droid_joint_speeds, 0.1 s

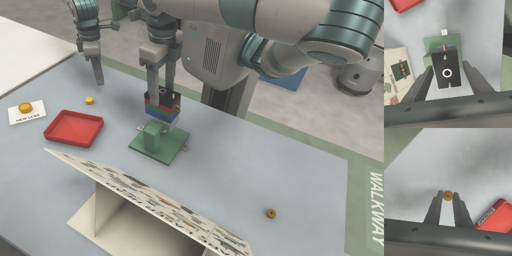R joints 111 52 -99 133 -75 86 -69, 435 -229 919, -1 0 -100, 52 86 0, 23. L joints 133 30 -104 123 -54 79 11, 420 93 1045, 0 0 -100, -96 -28 0, 72. Torso joints 578. Camera 791 497 1495, -54 -41 -73, -68 73 9

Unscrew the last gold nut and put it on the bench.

[-0.16, 0.03, -0.12, 0.06, -0.25, -0.11, 0.03, 1.00, 0.00, -0.01, 0.00, 0.00, 0.00, 0.00, 0.01, 0.44, 0.001]
